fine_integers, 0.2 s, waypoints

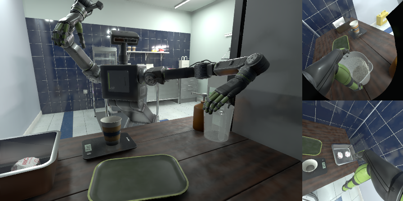R 454 10 1173, 0 0 -100, 100 0 0, 96, tips 15 -12 123, 21 106 124, 4 106 125, -13 107 122, -28 104 102. L 298 618 902, -19 -14 -97, -61 80 0, 96, tips 16 9 122, 21 -118 116, 4 -115 120, -13 -112 119, -28 -109 99. Camera 1011 562 1087, -92 -33 -22, -34 94 0
45367,967,117257,-22204,-22222,36,9600,1492,-1201,12307,2112,10562,12425,393,10631,12533,-1256,10666,12163,-2815,10434,10224,29817,61833,90214,9305,-27551,1092,9600,1593,937,12235,2105,-11793,11566,383,-11533,12004,-1283,-11166,11876,-2813,-10921,9897

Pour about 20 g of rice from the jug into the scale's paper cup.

45362,994,117213,-22203,-22218,21,9600,1492,-1200,12307,2113,10562,12425,393,10631,12533,-1256,10666,12164,-2815,10434,10224,30547,61109,90482,9309,-27578,1194,9600,1501,-2864,12335,2041,-9663,12259,392,-9854,12285,-1269,-10832,11988,-2816,-11062,9736
